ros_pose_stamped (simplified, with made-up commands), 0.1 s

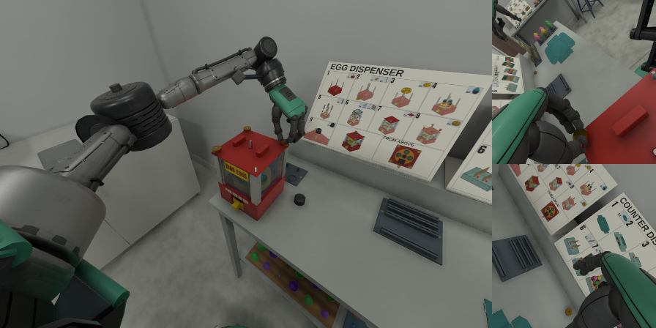R 458 -439 1088, -1 1 -100, 96 26 -1, 96, tips 15 -12 123, 24 106 124, 6 106 126, -10 41 66, -22 39 60. L 566 130 1030, 2 1 -100, 37 93 2, 10, tips 19 -35 123, 23 -58 123, 6 -62 124, -10 -43 56, -22 -41 51. Base. Head 25 34. Camera 132 38 1308, 68 35 -65, 42 -91 -5
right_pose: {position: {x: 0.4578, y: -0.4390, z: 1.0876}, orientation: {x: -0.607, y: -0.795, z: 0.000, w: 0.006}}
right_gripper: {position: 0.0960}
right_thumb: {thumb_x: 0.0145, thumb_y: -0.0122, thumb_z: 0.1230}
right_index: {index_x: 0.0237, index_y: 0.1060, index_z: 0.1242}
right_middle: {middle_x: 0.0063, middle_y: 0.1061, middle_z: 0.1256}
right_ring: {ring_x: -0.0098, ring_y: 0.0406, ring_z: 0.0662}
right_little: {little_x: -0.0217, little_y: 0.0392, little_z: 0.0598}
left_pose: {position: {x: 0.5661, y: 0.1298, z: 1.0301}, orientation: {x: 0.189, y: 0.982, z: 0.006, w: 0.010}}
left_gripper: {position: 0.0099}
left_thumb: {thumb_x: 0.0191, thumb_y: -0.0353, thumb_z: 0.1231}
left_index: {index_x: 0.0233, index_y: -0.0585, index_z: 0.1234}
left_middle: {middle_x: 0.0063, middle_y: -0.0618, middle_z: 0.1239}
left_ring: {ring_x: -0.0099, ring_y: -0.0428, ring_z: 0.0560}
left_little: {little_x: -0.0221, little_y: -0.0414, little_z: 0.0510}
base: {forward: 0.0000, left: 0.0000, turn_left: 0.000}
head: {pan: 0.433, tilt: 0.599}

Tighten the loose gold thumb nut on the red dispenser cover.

right_pose: {position: {x: 0.4588, y: -0.4400, z: 1.0865}, orientation: {x: -0.606, y: -0.795, z: -0.001, w: 0.007}}
right_gripper: {position: 0.0956}
right_thumb: {thumb_x: 0.0146, thumb_y: -0.0123, thumb_z: 0.1232}
right_index: {index_x: 0.0240, index_y: 0.1064, index_z: 0.1238}
right_middle: {middle_x: 0.0062, middle_y: 0.1063, middle_z: 0.1256}
right_ring: {ring_x: -0.0099, ring_y: 0.0407, ring_z: 0.0655}
right_little: {little_x: -0.0215, little_y: 0.0392, little_z: 0.0599}
left_pose: {position: {x: 0.5655, y: 0.1259, z: 1.0267}, orientation: {x: 0.330, y: 0.944, z: 0.005, w: 0.007}}
left_gripper: {position: 0.0177}
left_thumb: {thumb_x: 0.0151, thumb_y: -0.0297, thumb_z: 0.1236}
left_index: {index_x: 0.0233, index_y: -0.0654, index_z: 0.1249}
left_middle: {middle_x: 0.0063, middle_y: -0.0657, middle_z: 0.1244}
left_ring: {ring_x: -0.0099, ring_y: -0.0403, ring_z: 0.0617}
left_little: {little_x: -0.0211, little_y: -0.0389, little_z: 0.0561}
base: {forward: -0.0001, left: -0.0001, turn_left: 0.000}
head: {pan: 0.431, tilt: 0.599}
